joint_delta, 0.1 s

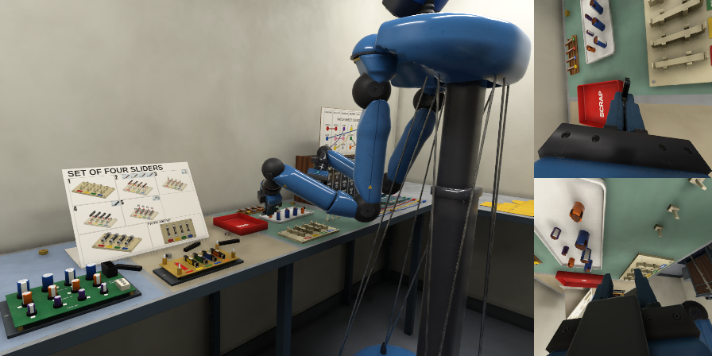R joints -15 14 103 40 -112 95, 450 20 108, -17 57 -80, -90 -42 -11, 40. L joints 41 -7 124 40 -106 43, 407 320 96, 48 -41 -78, -77 23 -59, 7. Torso joints 708. Base. Camera -473 1162 408, 72 -68 -15, -68 -73 2

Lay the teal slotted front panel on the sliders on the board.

R558454575458500436478 L559526485462486589493 B500500500
